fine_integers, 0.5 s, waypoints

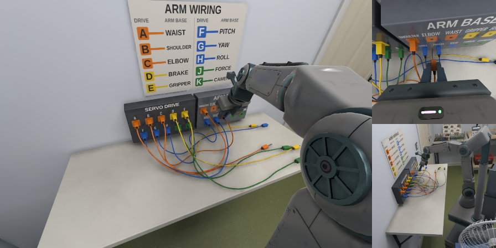R 553 61 132, 45 21 -87, 44 -90 1, 13. Base. Head 6 36. Camera 12 160 464, 81 9 -58, 11 -99 0
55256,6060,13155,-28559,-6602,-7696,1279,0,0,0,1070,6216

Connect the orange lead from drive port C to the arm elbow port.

56566,6808,12983,-28501,-6690,-7725,0,24,0,-1,1063,6218
